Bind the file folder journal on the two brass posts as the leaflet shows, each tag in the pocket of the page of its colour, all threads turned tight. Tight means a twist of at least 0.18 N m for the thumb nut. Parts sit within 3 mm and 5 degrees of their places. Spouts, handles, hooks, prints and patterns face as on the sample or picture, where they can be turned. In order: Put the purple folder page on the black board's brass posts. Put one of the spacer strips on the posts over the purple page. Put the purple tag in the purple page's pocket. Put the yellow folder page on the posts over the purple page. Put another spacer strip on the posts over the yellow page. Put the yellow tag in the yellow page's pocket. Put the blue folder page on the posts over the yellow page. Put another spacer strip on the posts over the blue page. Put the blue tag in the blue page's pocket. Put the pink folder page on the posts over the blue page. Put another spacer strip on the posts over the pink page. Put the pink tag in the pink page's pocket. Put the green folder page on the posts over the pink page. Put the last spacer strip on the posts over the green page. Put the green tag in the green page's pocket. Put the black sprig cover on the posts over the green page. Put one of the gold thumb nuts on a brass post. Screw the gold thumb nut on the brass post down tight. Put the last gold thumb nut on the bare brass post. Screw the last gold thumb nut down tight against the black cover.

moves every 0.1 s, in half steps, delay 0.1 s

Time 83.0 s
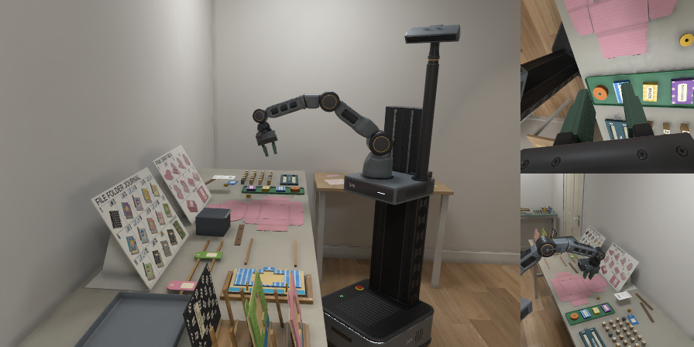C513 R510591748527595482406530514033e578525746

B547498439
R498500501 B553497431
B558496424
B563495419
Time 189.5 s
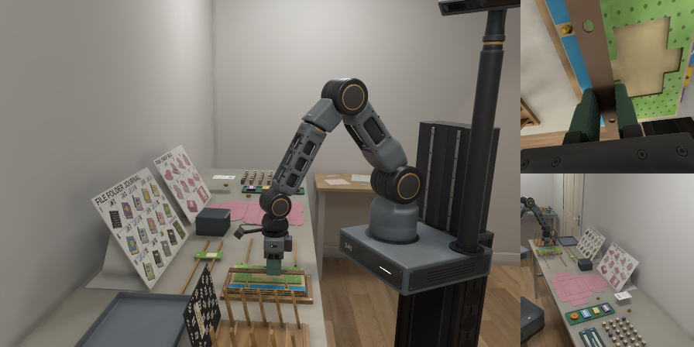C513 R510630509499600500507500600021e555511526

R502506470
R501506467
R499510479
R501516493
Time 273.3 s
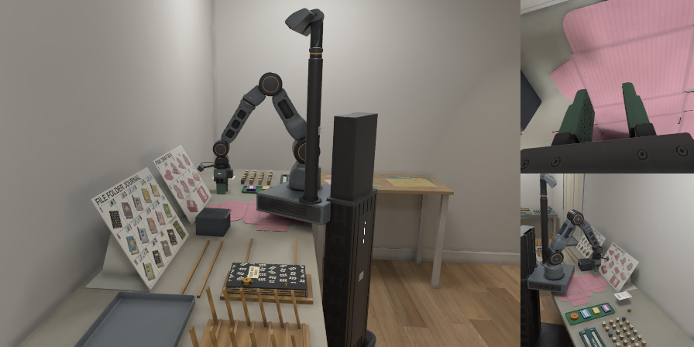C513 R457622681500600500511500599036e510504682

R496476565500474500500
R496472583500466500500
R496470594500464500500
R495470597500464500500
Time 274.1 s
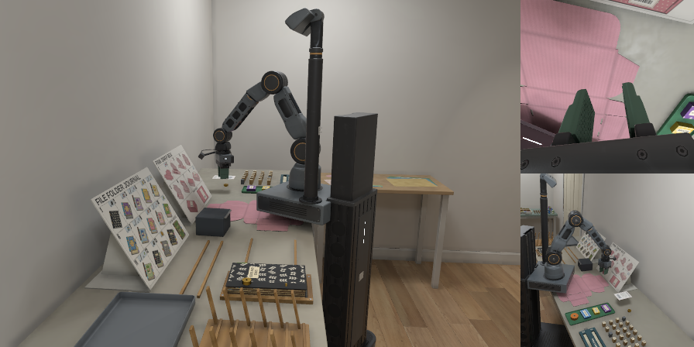C513 R455611717500600499464500593036e514504696

R495492597502462499500
R495494597500462500500
R495498597500462500500
R495500597500462500500
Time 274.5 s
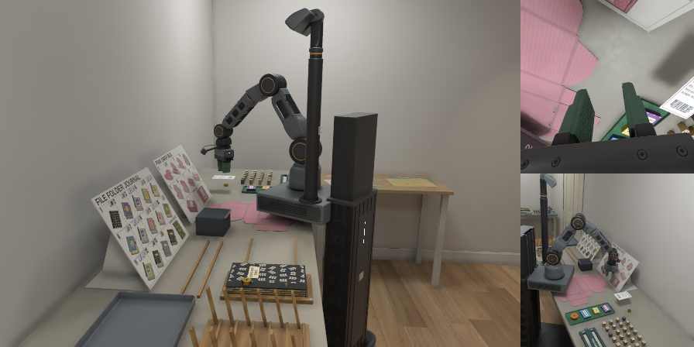C513 R454609738500600499439500579036e511508705

R495500597502462499500
R495500599502462499500
R495500599501462502500
R495500597501462502500
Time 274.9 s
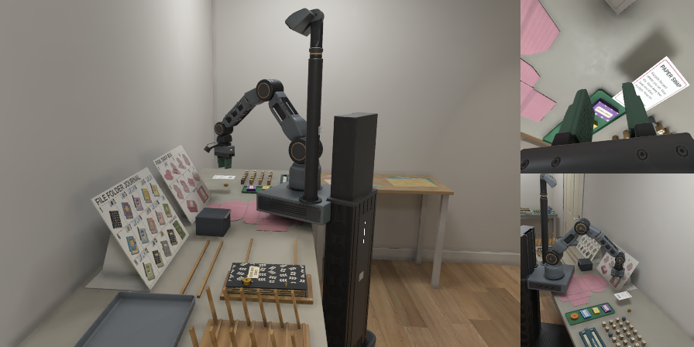C513 R453609759500600500419500559036e508514715

R495500597500464500500
R495502597500464500500
R495506597500462500500
R495510597502462499500
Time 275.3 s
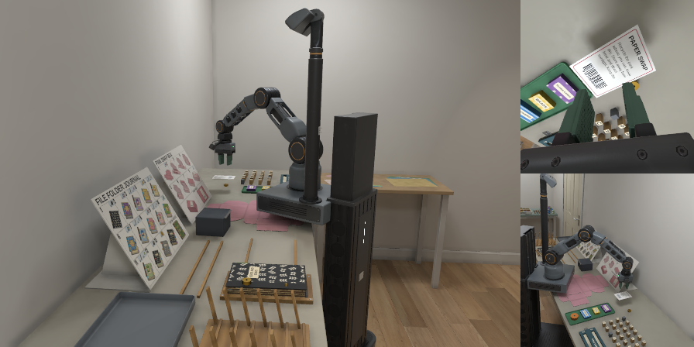C513 R452609780500600499406500535036e506525727

R494526595503464501500
R495548586501466502500
R496574556500478500500
R496592527500490500500
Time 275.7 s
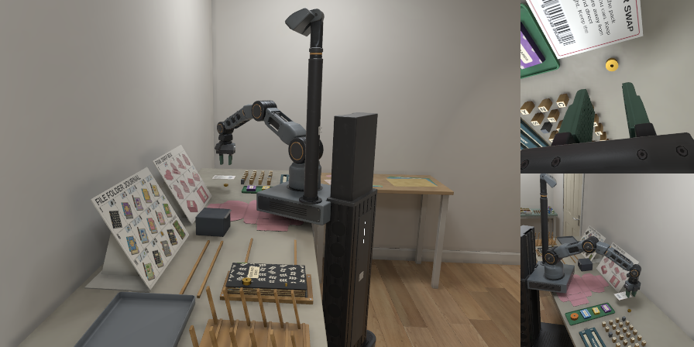C513 R451617799500600499400500510036e502543738

R498582507
R501558502
R500528500503500501500
hold
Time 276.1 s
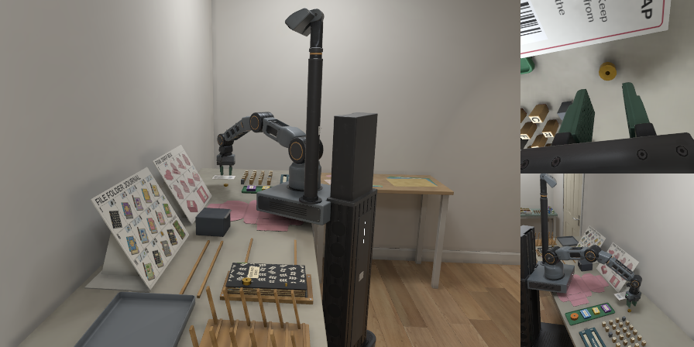C513 R451632801500600499400500508036e501551740

hold
hold
R499512496
R496526495
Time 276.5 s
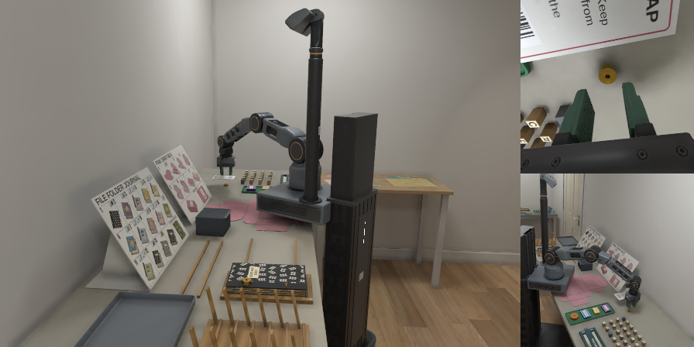C513 R451632801500600500400500507036e501550740

R496542493
R498550494
R499544496
R499532498
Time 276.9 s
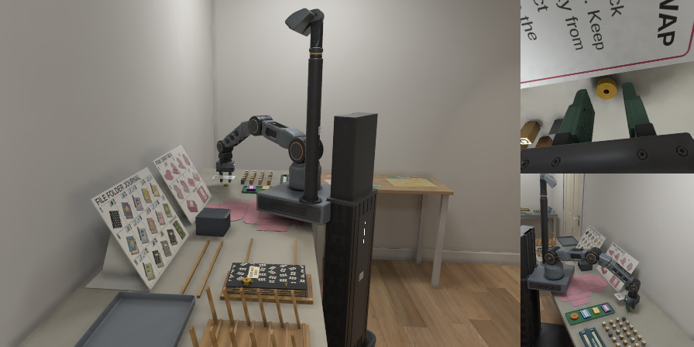C513 R450642799500600500400500508036e499556741

R500516500
hold
hold
R500500500500500500481
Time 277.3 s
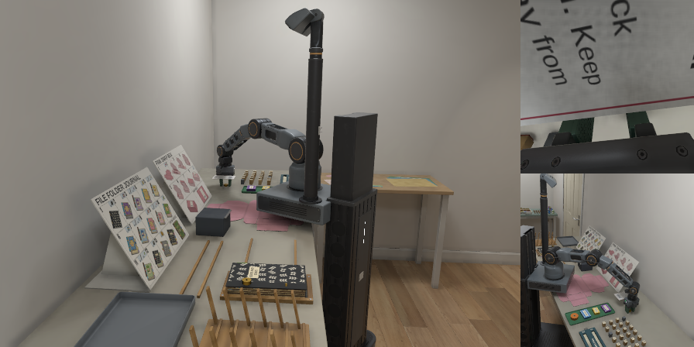C513 R450645799500600500400500508036e499557741

R500500500
hold
hold
hold
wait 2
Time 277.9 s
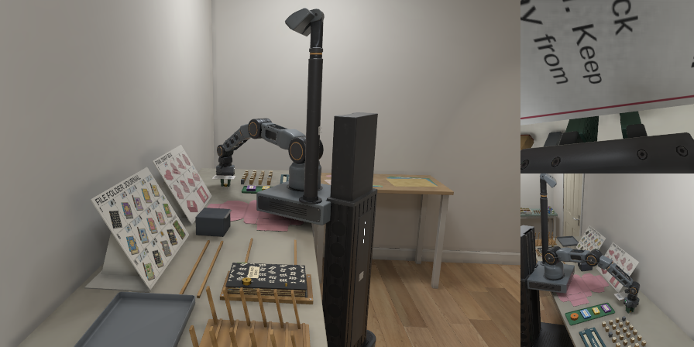C513 R450645799500600500400500508024e499557741

hold
R500478500
R500452500500500500490
R500422500
R501402497
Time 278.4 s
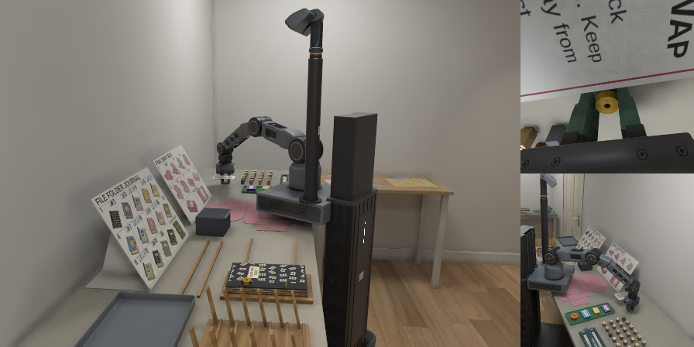C513 R450638799500600500400500508024e500551740

R500390487
R499394473499498498500
R497416442499494498500
R496440413500492500500
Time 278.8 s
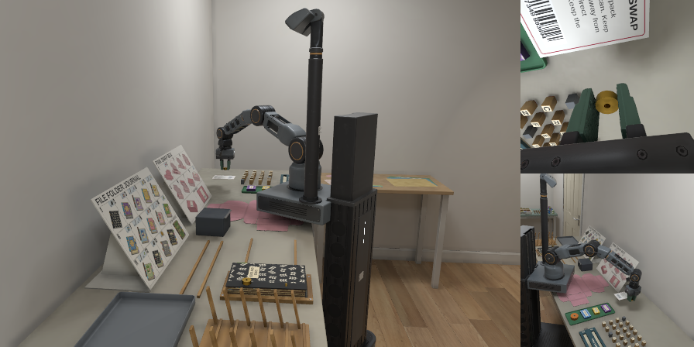C513 R450616795500600501400500506024e503535733

R496464394498492501500
R496482387498492501500
R495496386499492498500
R495500384499492498500
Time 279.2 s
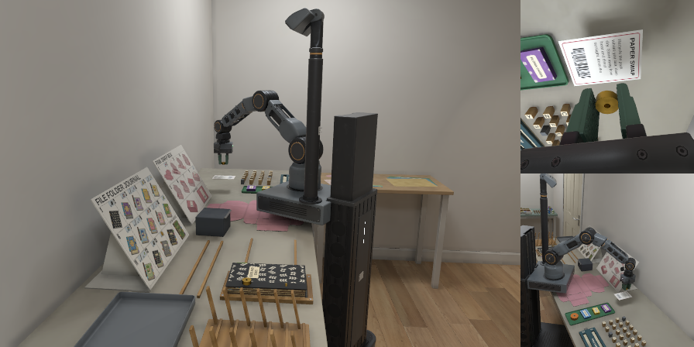C513 R449609773500600500400500500024e505519720

R495500384498492501500
R495500386498492501500
R495502386500492500500
R493502386500492500500
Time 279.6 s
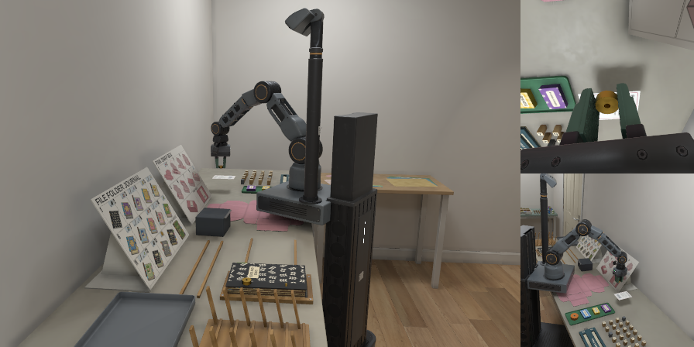C513 R448609748500600500400500495024e507511708

R493504386500492500500
R496508387498492501500
R496512387498490501500
R494518388500490500500
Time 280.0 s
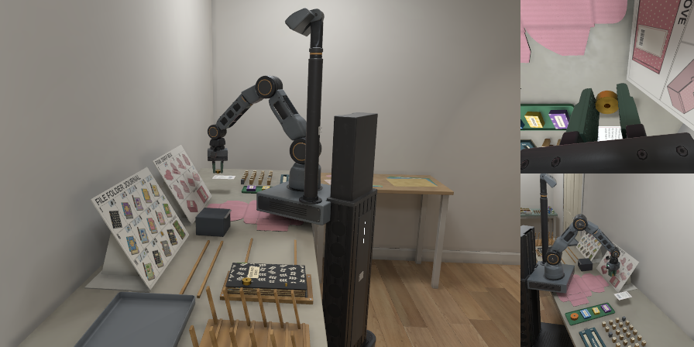C513 R447610724500600500401500488024e509507697

R495524390500492500500
R495530390497492499500
R493534392498492501500
R495536398500494500500
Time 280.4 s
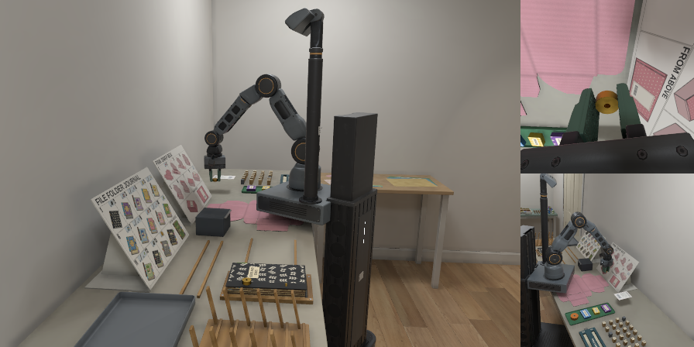C513 R446616700500600500402500482024e506507688

R496530419500494500500
R496520444
R499510473
R499502492
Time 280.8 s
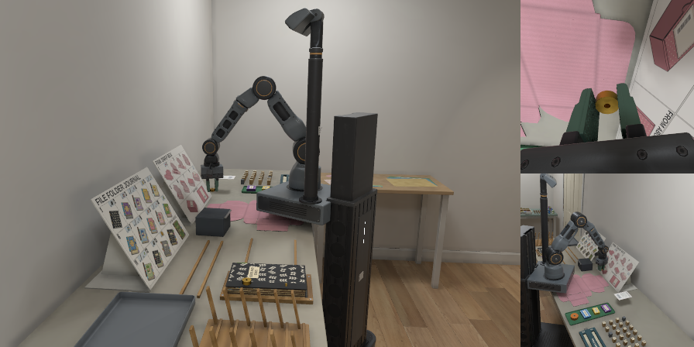C513 R446622684500600501402500479024e503509683

hold
hold
B499500499
B492500492
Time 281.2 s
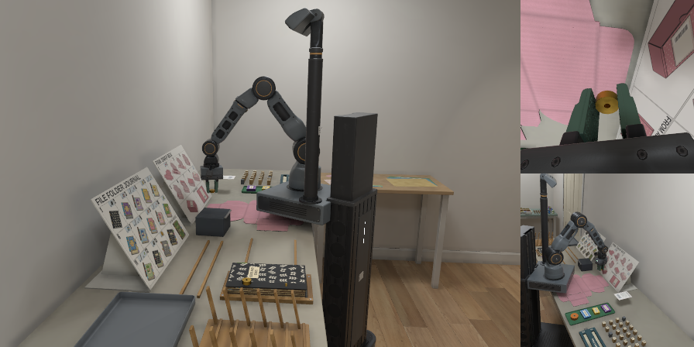C513 R446622684500600500402500479024e503509683

B478500479
R503500501 B463501469
B451501464
R502498499 B444501457
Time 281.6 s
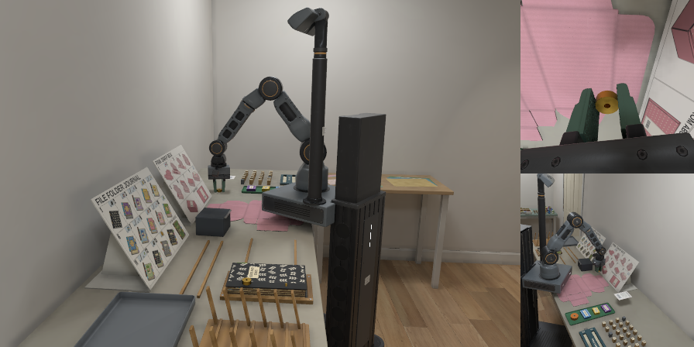C513 R458622687500600500401500489024e515509680

B443501452
B446501453
B453501459
B465500469
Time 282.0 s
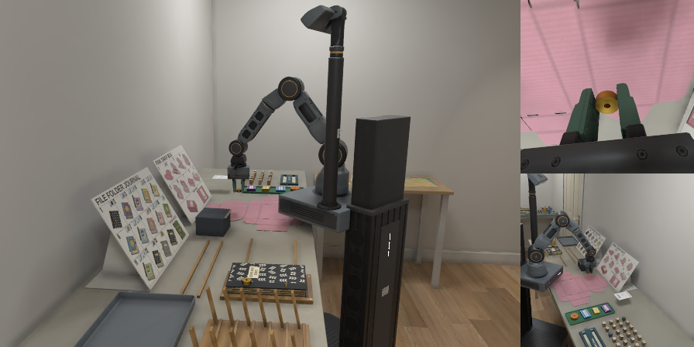C513 R480621687500600500400500504024e535509672

B481499484
R496502501 B491499499
B488499514
B475498530
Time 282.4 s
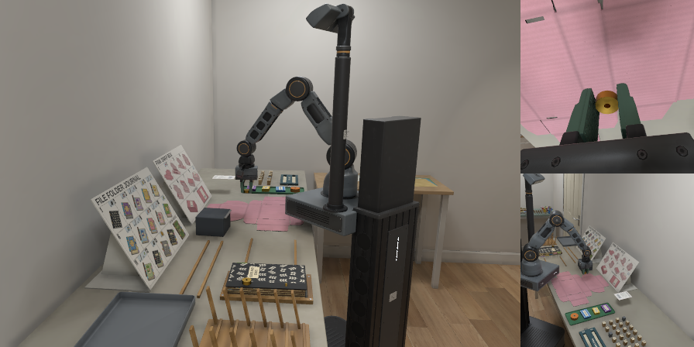C513 R484622683500600500400500505024e539509667

B461497548
R503496493 B450496561
R501498497500498500500 B445496566
B443495568
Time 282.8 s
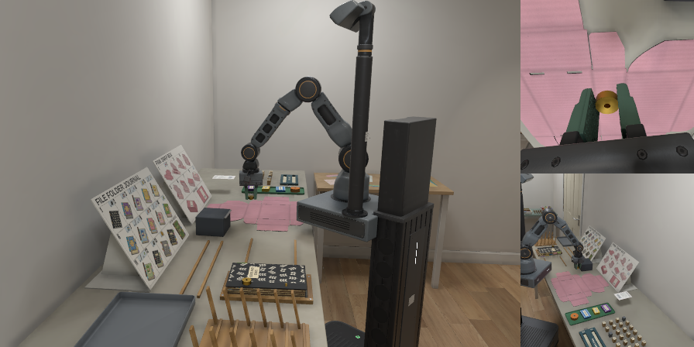C513 R493622650500600500401500488024e550509644

B447496564
B454497552
B465498538
B479498523
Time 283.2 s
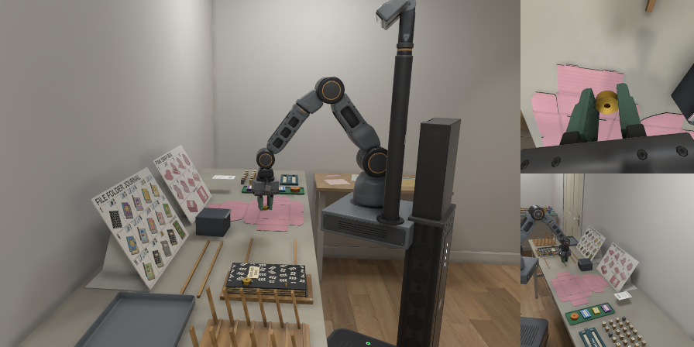C513 R507621619500600500404500471024e564509622

hold
R497502505
hold
hold
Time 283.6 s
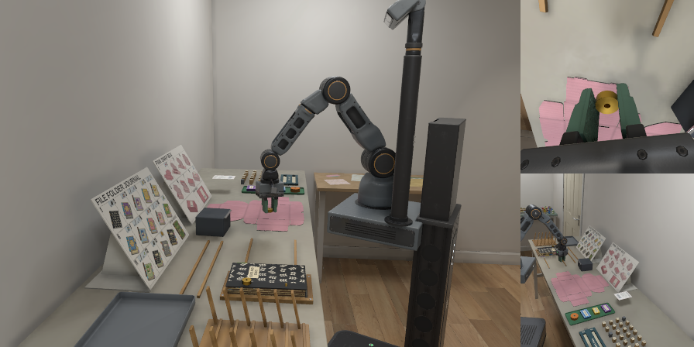C513 R508622618500600500405500470024e565509621

hold
hold
R501500481500498500500 B500500500
R504502458
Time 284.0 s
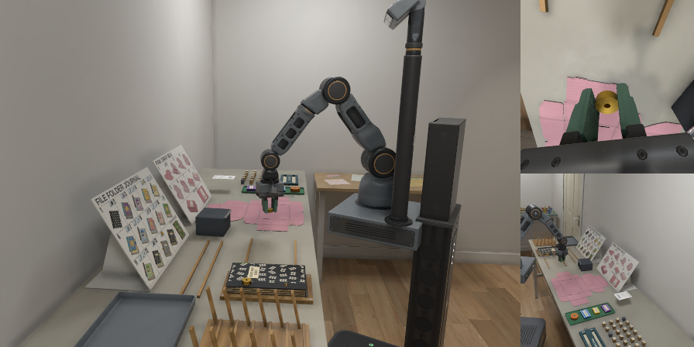C513 R508622616500600500405500470024e565509620

R507504428500494500500
R507504405500492500500
R508504393500492500500
R510506390500492500500
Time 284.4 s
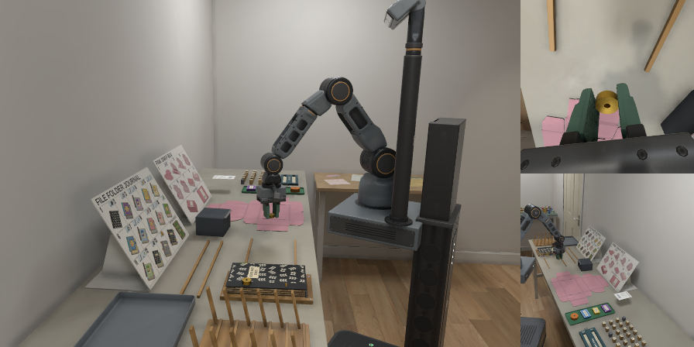C513 R510623597500600501406500465024e565510612

R510506392498492500500
R508506391498492500500
R507506389498492500500
R508504391500492500500
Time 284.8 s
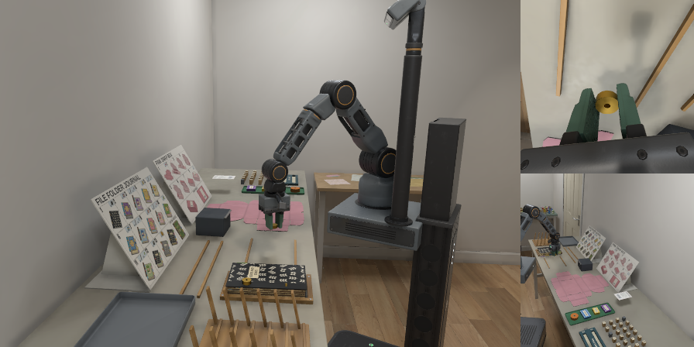C513 R512624574500600500408500460024e565513601

R510504390500492500500
R510506390498492500500
R508506391498492499500
R508504391500492498500
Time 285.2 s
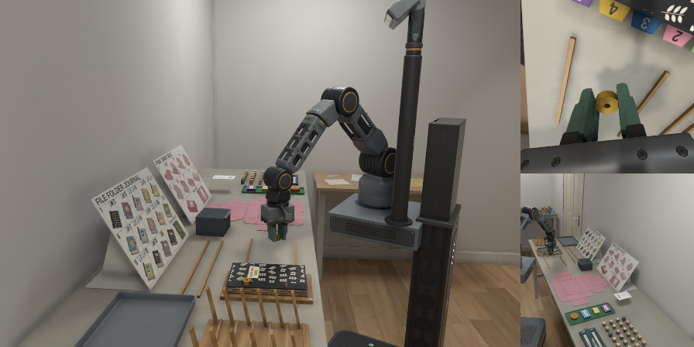C513 R514625550500600500411500454024e565519589

R508504391500492500500
R510506390498492500500
R508506391498492500500
R508506391498492500500
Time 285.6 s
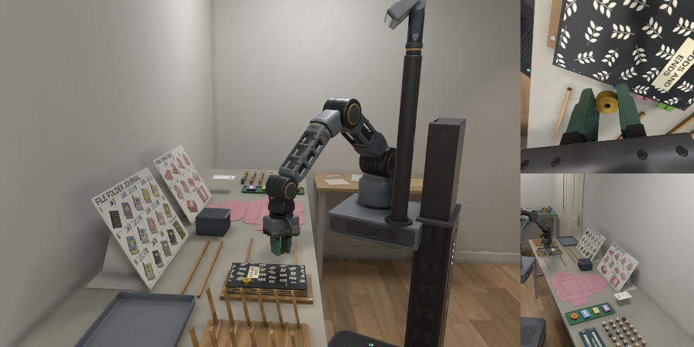C513 R516626527500600500414501449024e565529577

R508506393498492500500
R510504399498492500500
R507504420500494500500
R503502446500496500500
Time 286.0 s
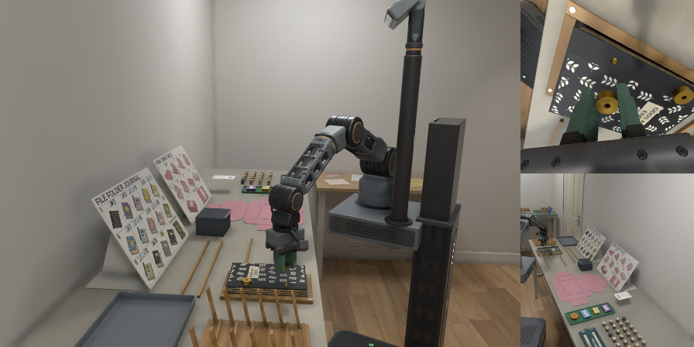C513 R519627506500600500417501444024e566542567

R501502473
R500500492
hold
R498498500
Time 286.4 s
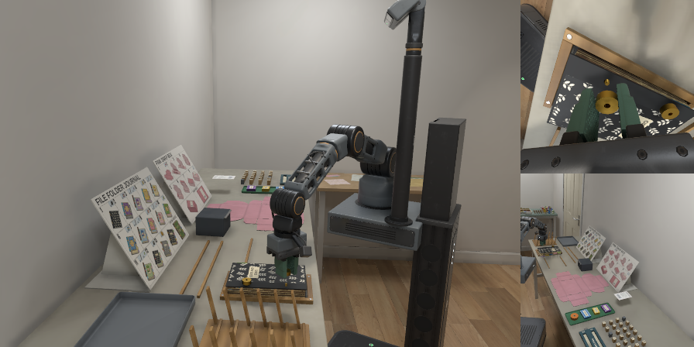C513 R519628502500600500417500444024e566546565

hold
R500502500
R502516500
R504528499
R504528499
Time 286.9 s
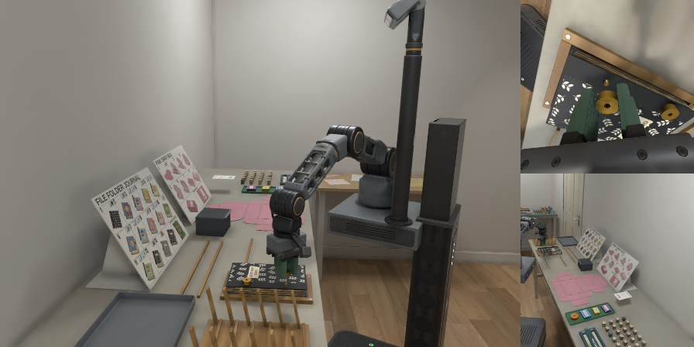C513 R519630502500600500417500444024e566547564

R502520500
R500512500
R500510500
R500508500
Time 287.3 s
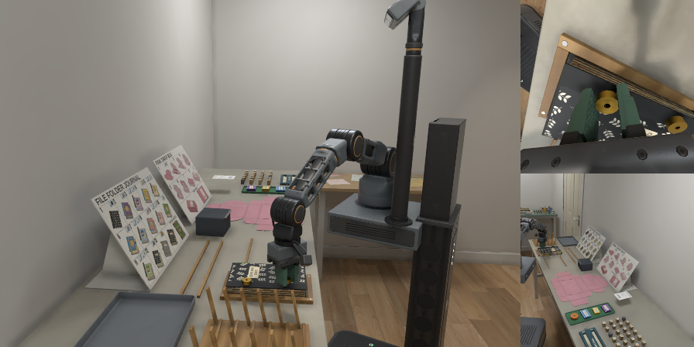C513 R519634502500600500417500444024e565549564

R500506500
hold
hold
R500502500500530500500
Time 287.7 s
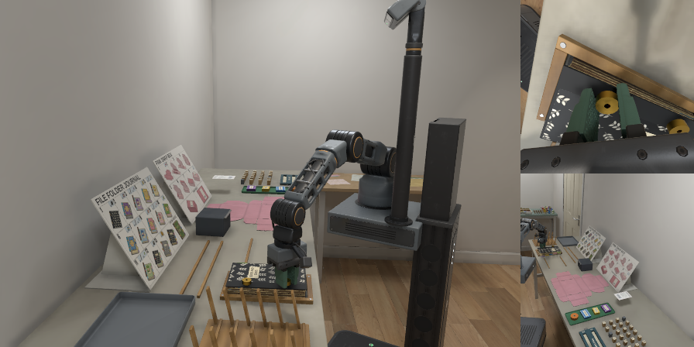C513 R519635502500600500417500444024e565550563

R500502500500564500500
R500502500500588500500
R500502500500600500500
R500502502500608502500
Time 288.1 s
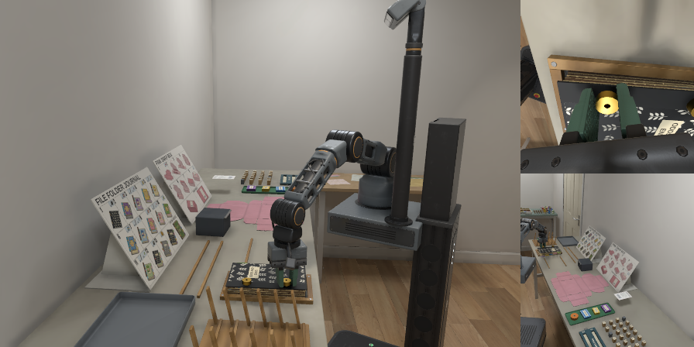C513 R519635502500600500400500499024e565550564

R500502502500608502500
R500502502500608500500
R500502502500608500500
R500502502502610500500
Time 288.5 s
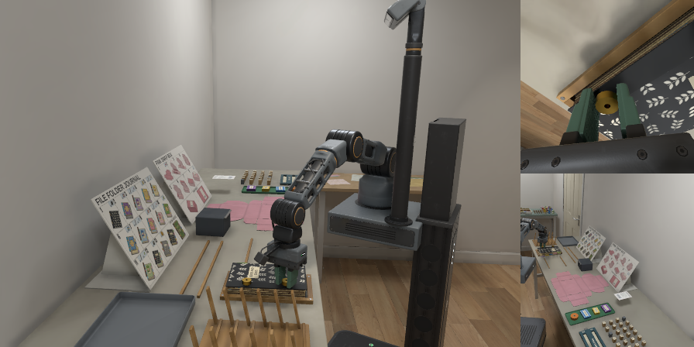C513 R519635502500600499429500571024e565549564

R500502500502608500500
R502502500500608500500
R502502500500608502500
R502502500500608502500
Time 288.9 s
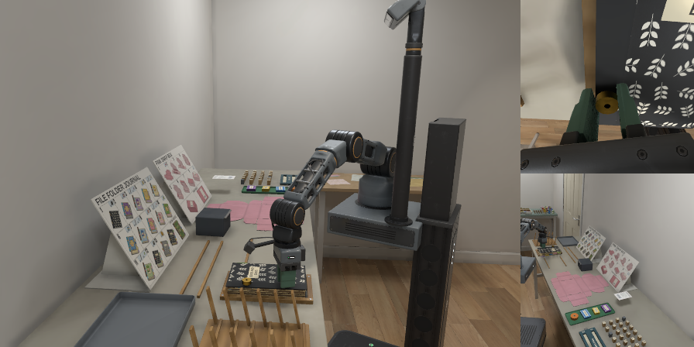C513 R519635502500600500502500600024e565550564

R502502500500608500500
R502502500500608500500
R502502500500608500500
R500502500500608500500
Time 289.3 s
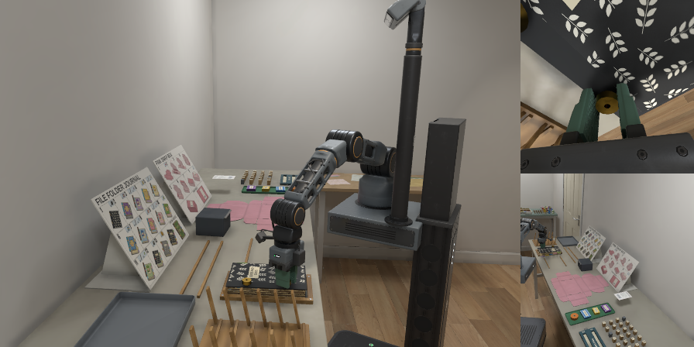C513 R519635502500600500573500569024e565550564

R500502500500608500500
R500502500500608500500
R500502498500606500500
R500502498500594500500
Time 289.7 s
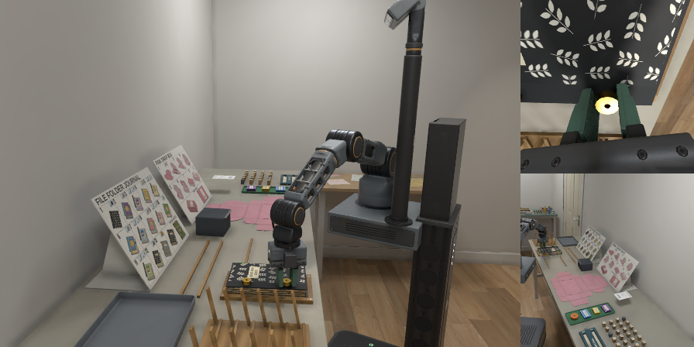C513 R519635502500600500600500497024e565550564

R500502498500578500510
R500500498500544500509
R500500498500510500500
R500500498500470500500
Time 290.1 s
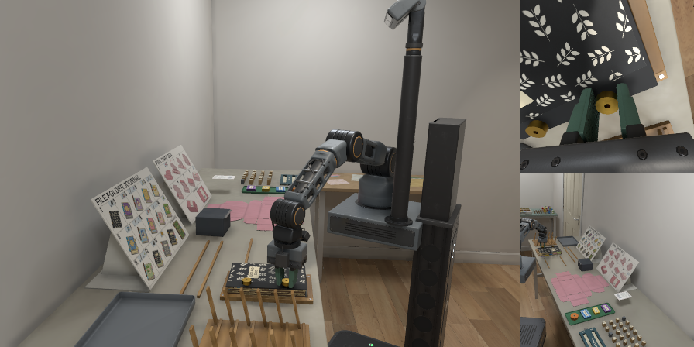C513 R519635502500600500593500462030e565550564

R500500500500436500500
R500498500500410500500
R500498500500396500500
R500500500500392500500
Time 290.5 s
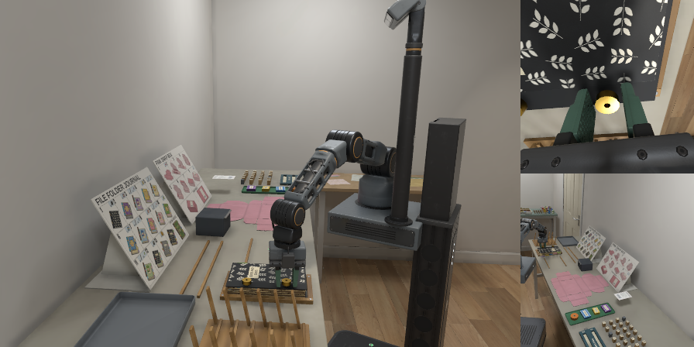C513 R519635501500600500598500522033e565550563

R500500502500390500500
R500500502500390498500
R500498500500390498500
R500500500500390500500
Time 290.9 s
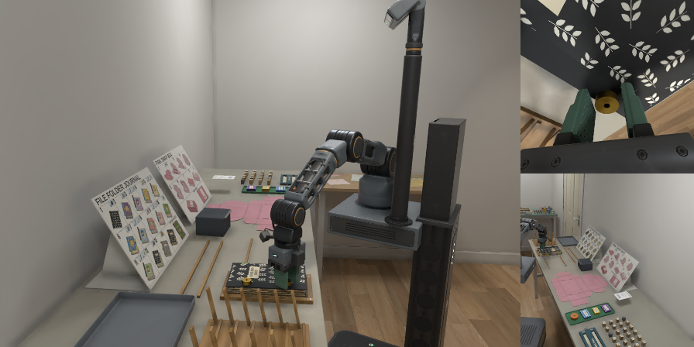C513 R519635502500600500552500586033e565550564

R500500500500388500500
R500500500500390500500
R500500500500390498500
R500500500500390498500
